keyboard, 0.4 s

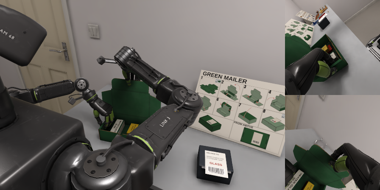R -65 417 841, 2 98 18, 11 -19 98, 0, tips 16 41 123, 21 53 125, 6 51 124, -12 49 122, -28 50 109. L -195 610 767, -1 100 -1, -93 0 36, 4, tips 16 -36 124, 22 -55 126, 4 -54 126, -12 -54 121, -27 -53 109. Base. Camera 1488, -1 50 87, 100 1 0

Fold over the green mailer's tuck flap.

R> f1 i10 l1 little 0 -1 0 L> x4
